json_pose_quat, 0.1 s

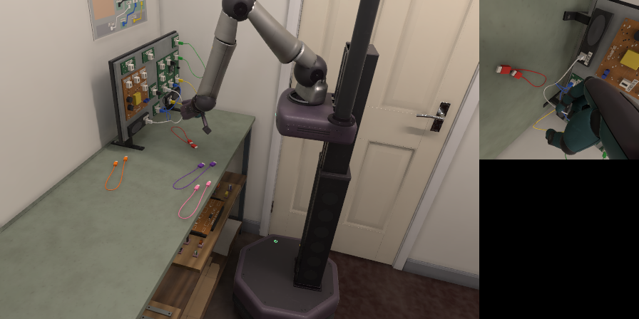R 493 -67 1016, -11 -89 -44, 93 5 -35, 17, tips 15 24 124, 15 70 126, 6 43 74, -10 41 66, -21 39 60. Base. Camera 120 1258 1667, 11 -84 -53, -98 -17 7
{"arm": {"position": [0.493, -0.067, 1.016], "rotation": [0.263, 0.512, 0.677, -0.459], "gripper": 0.017, "thumb": [0.015, 0.024, 0.124], "index": [0.015, 0.070, 0.126], "middle": [0.006, 0.043, 0.074], "ring": [-0.010, 0.041, 0.066], "little": [-0.021, 0.039, 0.060]}, "base": [0.000, 0.000, 0.000]}

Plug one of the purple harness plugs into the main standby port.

{"arm": {"position": [0.480, -0.029, 0.990], "rotation": [0.252, 0.599, 0.640, -0.411], "index": [0.015, 0.070, 0.125]}}
